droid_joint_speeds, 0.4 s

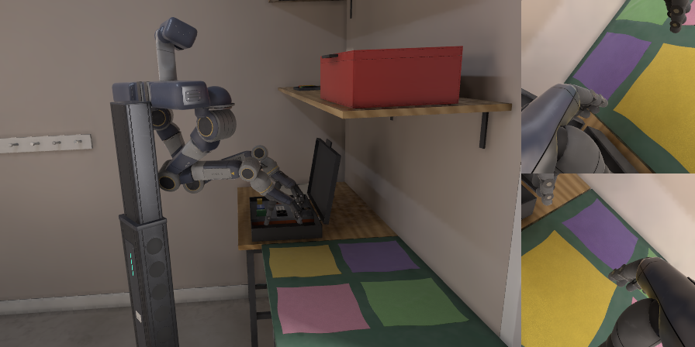R joints 74 -46 -33 134 -8 -58 -25, 297 -276 187, 0 0 -100, 87 -50 0, 96, tips 15 -12 123, 21 106 124, 4 106 125, -13 107 122, -28 104 102. L joints -34 27 -7 81 15 -73 -19, 436 -143 186, 0 0 -100, -50 86 0, 96, tips 15 12 123, 21 -106 124, 4 -106 125, -12 -106 122, -28 -104 102. Torso joints 740. Base. Camera -624 -1318 721, 60 76 -25, 78 -63 -4

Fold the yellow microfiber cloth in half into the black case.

[0.00, -0.02, -0.01, 0.00, -0.02, 0.01, 0.01, 0.00, 0.000, 0.000, 0.000, 0.000, 0.000, 0.000, 0.000, 0.000, 0.000, 0.000, 0.000, 0.000, 0.000, 0.000, 0.000, 0.01, -0.01, 0.00, 0.01, 0.01, 0.00, -0.01, 0.00, 0.000, 0.000, 0.000, 0.000, 0.000, 0.000, 0.000, 0.000, 0.000, 0.000, 0.000, 0.000, 0.000, 0.000, 0.000, 0.000, -0.021, -0.229, 0.291]
